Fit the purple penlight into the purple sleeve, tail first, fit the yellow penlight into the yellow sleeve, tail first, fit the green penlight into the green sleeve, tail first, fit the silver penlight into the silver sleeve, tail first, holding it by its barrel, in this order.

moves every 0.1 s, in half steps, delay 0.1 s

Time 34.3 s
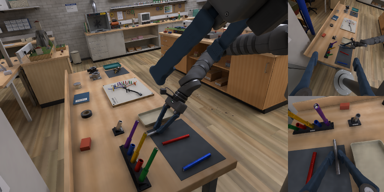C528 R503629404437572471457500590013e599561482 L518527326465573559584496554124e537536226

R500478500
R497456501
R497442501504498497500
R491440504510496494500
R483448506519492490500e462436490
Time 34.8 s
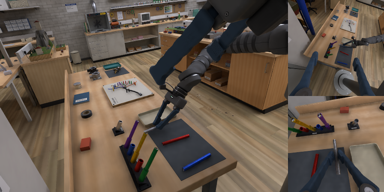C528 R503620404438573472457498590013e599555483 L518527326465573559584496554124e537536226

R474460510528490486500e445430479
R468468517535488483500e433424468
R465472517538486480500
R463474518541484479500
R463474518541484479500
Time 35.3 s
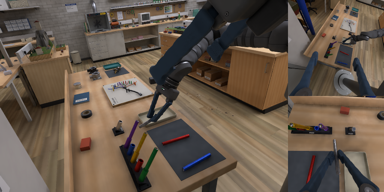C528 R496613407450585485447483583013e585540476 L518527326465573559584497554124e537536226

R462474520541484479500
R462472520541486479500
R463472518543486480500
R463472518543486480500
R463472518543484480500
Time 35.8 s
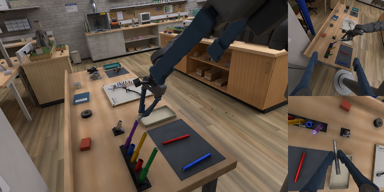C528 R488607411464593508434468568013e571526461 L518527326465573559584497554124e537536226

R462472520541484479500
R462472520541486479500
R460472519542486482500
R463472518542486482500
R463470518542484482500
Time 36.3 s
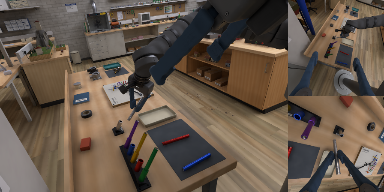C528 R479602415475591533422461549013e560518441 L518527326465573559584497554124e537536226

R463472518540484481500
R463480514534486484500
R466494508527490488500
R471512502518494492500
R476526498511496497500
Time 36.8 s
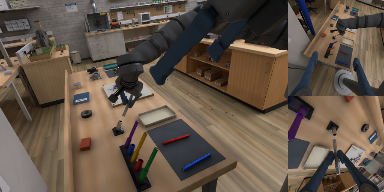C528 R472599418482584552414461532013e554518422 L518527326465573559584497554124e537536226

R482528495
R487522495
R492512498
hold
hold
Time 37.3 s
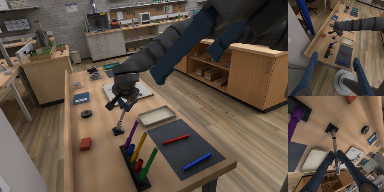C528 R469603417481583553413461531013e552523419 L518527326465573559584497554124e537536226

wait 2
R498502499
R498506499
R497510498
R495512497
R493510496
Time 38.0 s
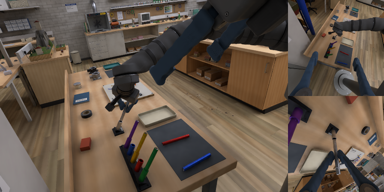C528 R469604417482583553413461531013e552524418 L518527326465573559584496554124e537536226

R493512496
R494512499
R494514499
R492512498
R493512496
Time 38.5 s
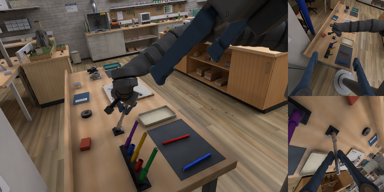C528 R467607417481583553413461531013e551527416 L518527326465573559584497554124e537536226

R493512496
R495512497
R495512497
R495512497
R493512496
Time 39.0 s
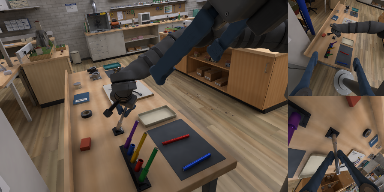C528 R466609416481583553413461531013e550530414 L518527326465573559584497554124e537536226

R493512496
R493512496
R494512499
R494512499
R494512499
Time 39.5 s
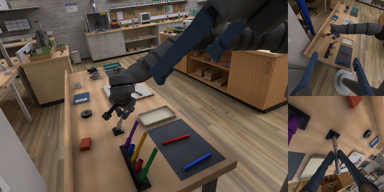C528 R464612415481583553413461531013e549533412 L518527326465573559584497554124e537536226

R493512496
R493512496
hold
hold
R500500500500500500500
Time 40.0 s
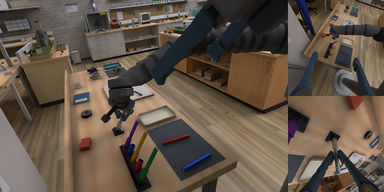C528 R463614415482582554413461531012e549535410 L518527326465573559584497554124e537536226

hold
hold
hold
hold
hold
R500500500500500500531
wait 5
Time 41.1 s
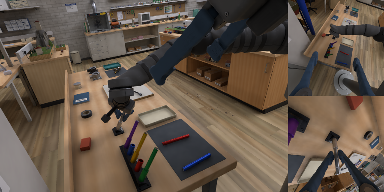C528 R463614415482582554414461531036e549535410 L518527326465573559584496554124e537536226

hold
hold
R501496498
R505486496
R512468491
R521442482
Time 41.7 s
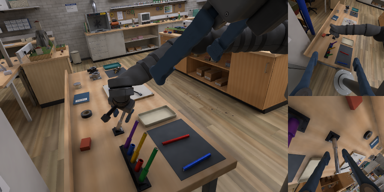C528 R464611414481582554414460531044e549532411 L518527326465573559584496554124e537536226

R528420474
R533406470
R533402470
R531406474
R526410478
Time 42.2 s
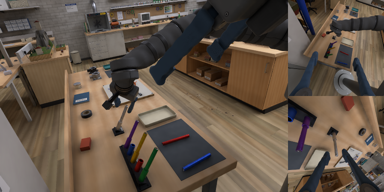C528 R470592408481582553414460531044e553516414 L518527326465573559584496554124e537536226

R518414485
R509422491
R503440495
R501460498
R500480500
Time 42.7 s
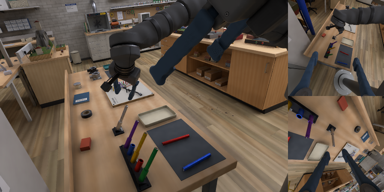C528 R473577406481583553414460531044e556507412 L518527326465573559584496554124e537536226

hold
hold
hold
hold
hold
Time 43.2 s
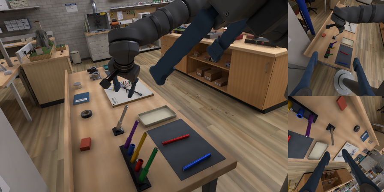C528 R473576406482582554414461531044e556506412 L518527326465573559584497554124e537536226

hold
hold
hold
hold
hold
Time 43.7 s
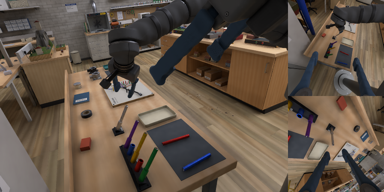C528 R473576406482582554414461531044e556506412 L518527326465573559584496554124e537536226

done
